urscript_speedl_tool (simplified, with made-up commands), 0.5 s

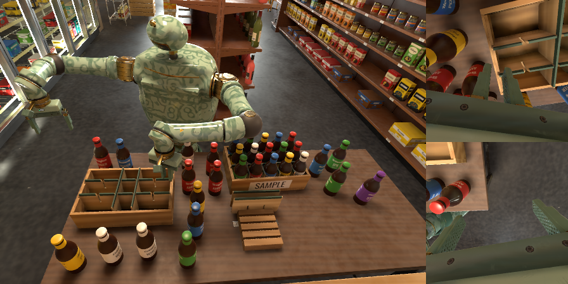R -610 629 745, 1 100 0, -97 1 -26, 110. L -132 699 578, 0 100 0, -94 0 35, 20. Base. Camera 898, 4 66 75, 100 -6 0

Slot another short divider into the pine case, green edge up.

right: speedl(in_tool([0.000, 0.000, 0.000, 0.00, 0.00, 0.00]), a=5)
right: rq_move(0)
left: speedl(in_tool([-0.069, -0.217, -0.041, 0.00, 0.00, 0.69]), a=5)
left: rq_move(210)
set_base([0.000, 0.000, 0.000])
